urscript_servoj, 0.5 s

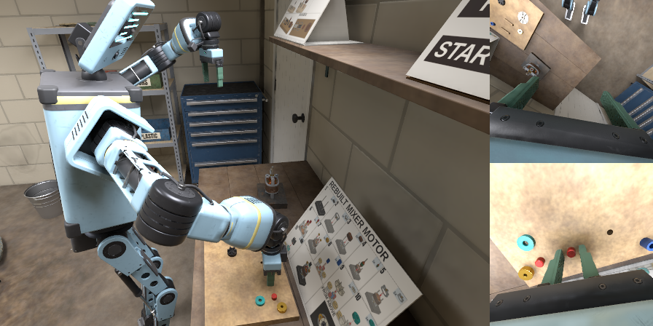R joints 55 89 -80 99 83 -57 44, 292 -562 856, 0 -1 -100, 53 85 -1, 28. L joints 121 7 -73 71 -74 115 -109, 432 11 1317, 0 0 -100, 0 100 0, 110. Torso joints 513. Base. Camera -54 -992 1547, 46 74 -48, 84 -54 -2
servoj([0.9636, 1.5603, -1.4011, 1.7364, 1.4433, -0.9932, 0.7712]) # right
rq_move(191) # right
servoj([2.1068, 0.1143, -1.2695, 1.2322, -1.2932, 2.0071, -1.9025]) # left
rq_move(0) # left
set_torso([0.513])
set_base([0.000, 0.000, 0.0000])

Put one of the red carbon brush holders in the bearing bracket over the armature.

servoj([0.9583, 1.5612, -1.4043, 1.7403, 1.4325, -0.9777, 0.7799]) # right
rq_move(255) # right
set_base([0.000, 0.000, -0.0001])
